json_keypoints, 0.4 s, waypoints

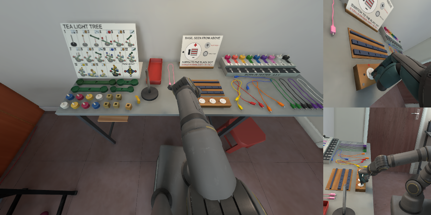R 372 35 33, 6 -8 -100, 71 -70 10, 0, tips 18 36 68, 15 37 104, 5 37 63. Base. Camera 10 166 479, 56 5 -83, 9 -100 0
{"arm": {"points": [365.7, 44.3, 152.8, 365.4, 41.7, 32.4, 379.5, 27.6, 34.3], "thumb": [18.0, 36.4, 67.8], "index": [15.0, 37.2, 103.5], "middle": [4.9, 36.6, 62.7]}, "base": [0.0, 0.0, 0.000]}

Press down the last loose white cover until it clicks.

{"arm": {"points": [369.8, 45.2, 153.0, 369.1, 42.6, 32.6, 383.3, 28.6, 34.5], "thumb": [18.3, 37.0, 68.1], "index": [13.9, 42.2, 104.5], "middle": [4.9, 36.6, 62.6]}, "base": [0.0, 0.1, 0.000]}
